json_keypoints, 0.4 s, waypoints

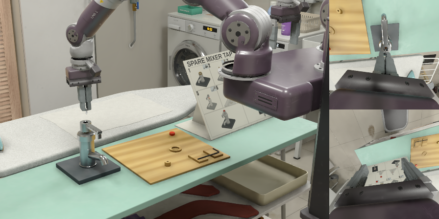R 309 -228 1220, 0 0 -100, 0 100 0, 94. L 511 406 1074, 0 -2 -100, 23 97 -2, 7. Base. Camera -834 1079 1621, 76 -55 -35, -58 -81 0
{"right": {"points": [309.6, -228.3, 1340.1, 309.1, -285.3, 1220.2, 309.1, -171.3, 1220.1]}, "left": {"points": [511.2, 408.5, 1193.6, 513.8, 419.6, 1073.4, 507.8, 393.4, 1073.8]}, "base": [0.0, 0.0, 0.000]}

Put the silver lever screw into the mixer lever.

{"right": {"points": [309.1, -229.4, 1340.0, 309.0, -286.3, 1219.9, 309.0, -172.3, 1220.0]}, "left": {"points": [513.8, 412.5, 1172.3, 516.2, 421.1, 1052.2, 511.7, 401.6, 1052.4]}}
